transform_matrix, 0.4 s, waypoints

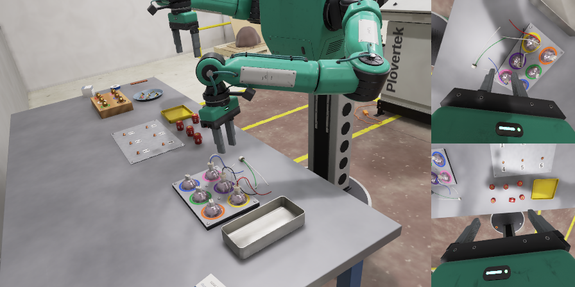R 577 -28 309, 0 0 -100, 0 -100 0, 110. L 677 292 116, -3 8 -100, 95 30 0, 38. Camera 1097 952 537, -45 -76 -47, -82 56 -13
right matrix: 1.000 0.000 -0.002 0.577 0.000 -1.000 -0.001 -0.028 -0.002 0.001 -1.000 0.309; gripper: 0.110
left matrix: -0.299 0.954 -0.027 0.677 0.951 0.300 0.079 0.292 0.084 -0.002 -0.997 0.116; gripper: 0.038

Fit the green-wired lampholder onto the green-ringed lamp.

right matrix: 1.000 0.000 -0.002 0.577 0.000 -1.000 -0.002 -0.028 -0.002 0.002 -1.000 0.309
left matrix: -0.119 0.992 0.039 0.614 0.919 0.125 -0.373 0.255 -0.375 -0.009 -0.927 0.106
